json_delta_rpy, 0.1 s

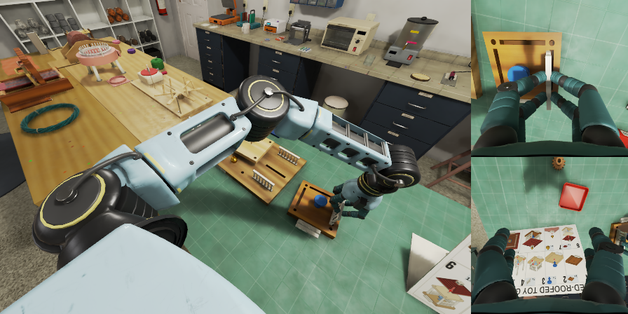R 380 -371 319, 0 0 -100, 0 100 0, 112, tips 19 -66 131, 19 66 131, -19 66 131, -19 -66 131. L 520 -7 87, 8 8 -99, 18 -98 -6, 1, tips 18 7 129, 19 -10 130, -19 -10 130, -19 7 130. Base. Camera 111 52 591, 49 46 -74, 68 -73 0

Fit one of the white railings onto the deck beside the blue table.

{"left": {"grip": 0.00}}
